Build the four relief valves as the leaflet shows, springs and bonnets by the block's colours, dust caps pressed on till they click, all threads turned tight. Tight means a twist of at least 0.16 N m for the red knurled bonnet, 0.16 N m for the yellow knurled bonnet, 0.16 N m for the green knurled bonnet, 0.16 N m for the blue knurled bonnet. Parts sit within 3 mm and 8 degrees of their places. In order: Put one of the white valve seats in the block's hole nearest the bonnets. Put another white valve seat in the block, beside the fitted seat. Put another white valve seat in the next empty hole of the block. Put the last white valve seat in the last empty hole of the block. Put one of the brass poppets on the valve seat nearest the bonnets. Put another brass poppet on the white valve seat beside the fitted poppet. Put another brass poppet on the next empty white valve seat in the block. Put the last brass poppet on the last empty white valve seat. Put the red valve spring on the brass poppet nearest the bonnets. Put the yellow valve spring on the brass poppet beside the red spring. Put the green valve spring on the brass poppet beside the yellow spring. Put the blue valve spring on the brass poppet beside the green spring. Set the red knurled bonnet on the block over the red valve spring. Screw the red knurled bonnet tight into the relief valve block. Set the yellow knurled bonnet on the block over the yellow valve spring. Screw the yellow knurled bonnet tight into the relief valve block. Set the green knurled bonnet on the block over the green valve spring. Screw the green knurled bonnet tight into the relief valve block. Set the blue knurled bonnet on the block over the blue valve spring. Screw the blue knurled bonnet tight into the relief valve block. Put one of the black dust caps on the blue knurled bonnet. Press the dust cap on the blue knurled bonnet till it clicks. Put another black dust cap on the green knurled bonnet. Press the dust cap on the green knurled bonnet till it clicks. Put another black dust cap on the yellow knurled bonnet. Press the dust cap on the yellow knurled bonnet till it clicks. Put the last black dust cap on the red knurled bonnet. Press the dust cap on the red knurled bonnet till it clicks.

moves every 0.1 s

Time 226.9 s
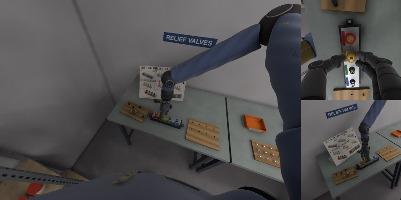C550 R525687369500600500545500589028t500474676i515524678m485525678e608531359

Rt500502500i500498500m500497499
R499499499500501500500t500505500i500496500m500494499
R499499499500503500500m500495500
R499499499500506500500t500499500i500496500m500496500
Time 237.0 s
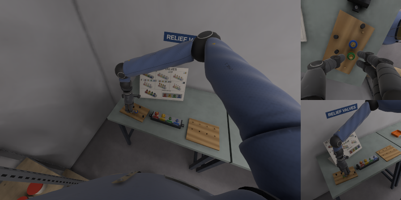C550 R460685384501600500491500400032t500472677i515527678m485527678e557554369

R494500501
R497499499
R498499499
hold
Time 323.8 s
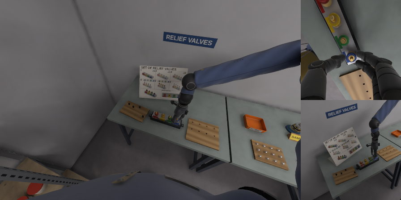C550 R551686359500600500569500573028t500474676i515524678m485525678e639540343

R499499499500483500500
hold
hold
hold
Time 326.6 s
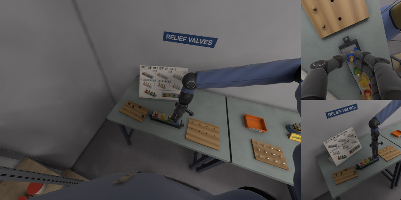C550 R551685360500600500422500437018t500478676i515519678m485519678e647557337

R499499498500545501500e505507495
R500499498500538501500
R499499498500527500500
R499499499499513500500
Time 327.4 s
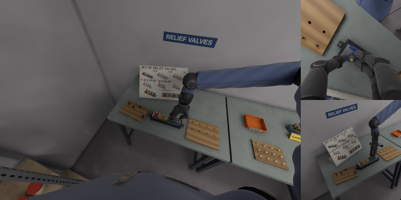C550 R551685359500600500402500482018t500479676i515519678m485520678e649560336

R499498499500499500500t500505498i500496499m500496499
R499496499500497500500t500501500i500499500m500499500
R499495499500489500500t500499500i500501500m500501500
R499496499500478500500t500497500i500503500m500503500
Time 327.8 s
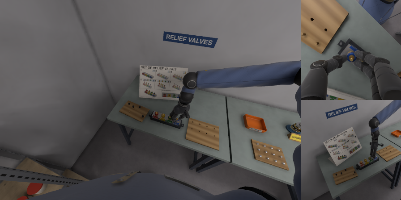C550 R551685359499600500404499471020t500478676i515520678m485520678e649560335

R498499499500465499500t500496500i500504500m500504500e499494502
R498501500500456499500t500497500
R498501500500452499500m500503500
R498501499500451500500t500499500i500501500e499494501
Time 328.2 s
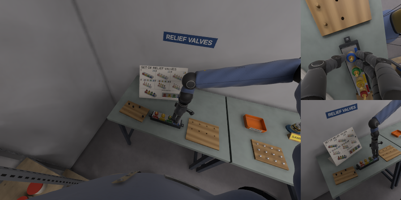C550 R551686359500600499441500419027t500475676i515524678m485524678e647557337

R498500499501450500500i500501500
R499499500501450500500e498490501
R498498499500451500500
R497497499500451500500
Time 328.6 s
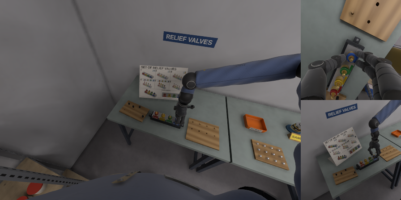C550 R551685360500600500510500401028t500474676i515525678m485525678e646553338

R498498499500451499500
R498497499500451499500
R498496499500451500500
R499496498500451500500e497486502
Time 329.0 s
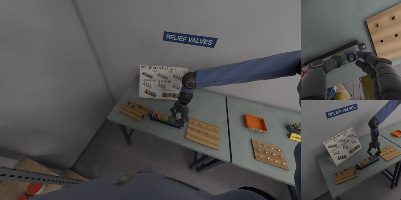C550 R551684360500600500574500432028t500474676i515525678m485525678e645550339

R499497498500451500500e497485502
R498498499501451500500
R499499498500451500500
R499499499500451499500e496490503
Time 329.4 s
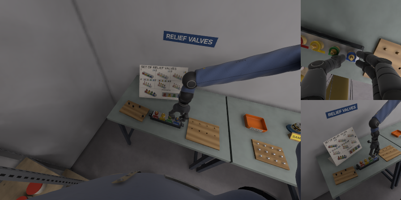C550 R551683359500600500600500499028t500474676i515525678m485525678e643544340

R499500498500451499500
R498500498500450500500
R499502498500451500500e498493501
R500501499501457500500
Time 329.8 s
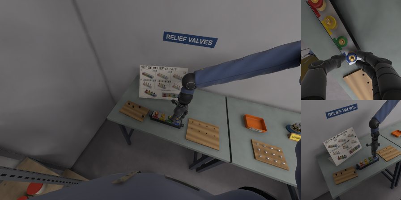C550 R550685359500600500576500565028t500474676i515525678m485525678e640541342

R500500499500466500500
R499500499500479500500
hold
hold
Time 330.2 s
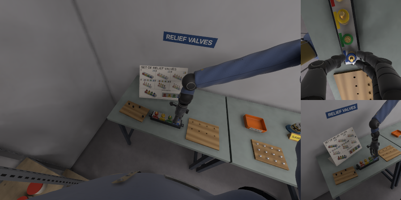C550 R551686359500600500557500582028t500474676i515525678m485525678e640540342

Rt500502500i500497500m500496500
R499498499500501500500t500505500i500494500m500494500
R499498499500503500500
R499499499500506500500t500505500i500494499m500494499
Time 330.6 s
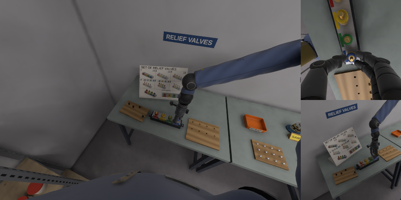C550 R551686359499600500559500580021t500477677i515521679m485521679e640540342

R498499499500516500500t500502499i500497499m500497499
R498499499500528500500t500505498i500495498m500495498e503507498
R498499499500540500500t500509496i500492497m500493497
R498499499500546500500t500510496m500492497
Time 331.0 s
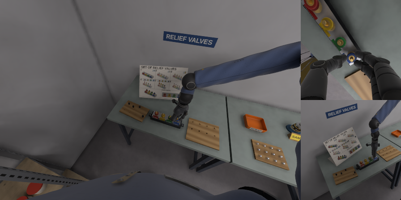C550 R550685359500600500589500546019t500478676i515520678m485520678e641542342

R499499500500549500500t500509497i500492497e505510497
R499499500500550500500
R499499500500551500500
R499499500500551500500
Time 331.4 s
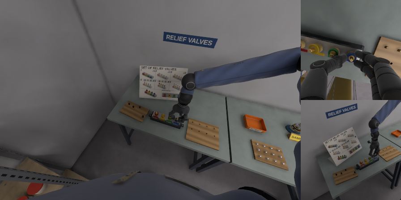C550 R551686359500600500597500474019t500478676i515520678m485519678e643547341

R499499499500550500500
R500499499500550500500e506508497
R500499499500550500500
R500499499500550500500
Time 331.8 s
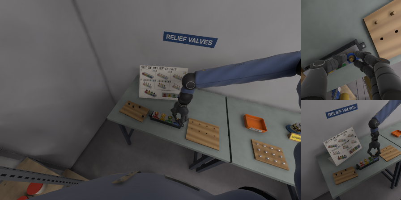C550 R551686360500600500554500416019t500478676i515520678m485519678e645551339

R500499499500550500500e507510495
R500499499500550500500
R500499499500550500500e505508496
R500499499500549500500
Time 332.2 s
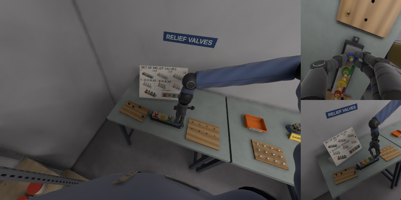C550 R551686360500600500483500401019t500478676i515519678m485519678e646555338

R500499499500549500500
R500499499500549500500e504509496
R500499498500548500500
R500499498500548500500e504508496
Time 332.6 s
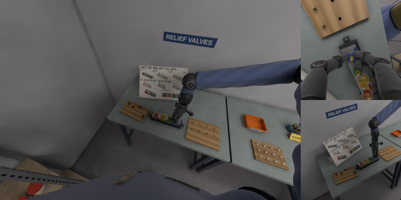C550 R551686360500600500422500437019t500478676i515519678m485519678e648558337

R500499498500545501500
R499499498500538501500
R499499498500527500500
R499499498499513500500e499501500
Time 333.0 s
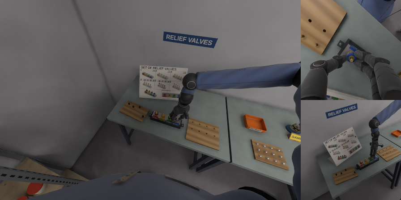C550 R551686359500600500402500481019t500478676i515520678m485519678e649562335

hold
R499499499500500500500
hold
hold
R499497499t500505498i500496499m500496499
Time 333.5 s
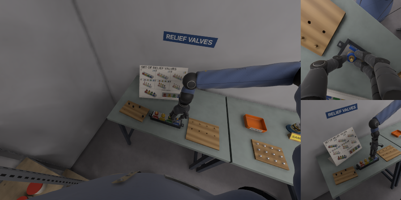C550 R551685359500600500402500482019t500478676i515520678m485519678e649560335

R499495499500497500500t500501500i500499500m500499500
R499495499500488500500t500499500i500501500m500501500
R499497499500477500500t500497500i500503500m500503500
R498499499500465499500t500496500i500504500m500504500e500496501
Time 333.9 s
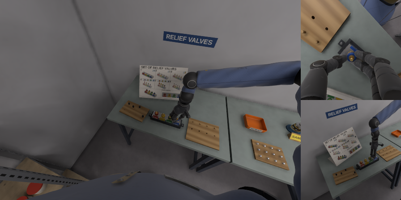C550 R551684359499600500406499465021t500477676i515521678m485520678e649559335

R498500500500456499500
R498500500500452499500m500503500e498491503
R498501500500451500500i500501500
R498501500500451500500i500501500
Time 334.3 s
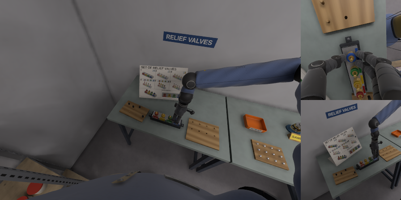C550 R551685360500600500449500414027t500474676i515524678m485524678e647556337

R499501499500451500500e499493501
R499500499501451500500t500499500
R497499499501451500500
R498500498500450499500e497493503
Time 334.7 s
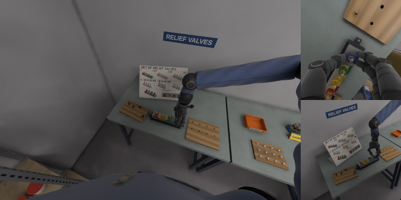C550 R551686360500600500519500402028t500474676i515525678m485525678e646554338

R498499499500452499500
R498499499500459500500
R499499498500468500500e500494501
R499499499500481500500
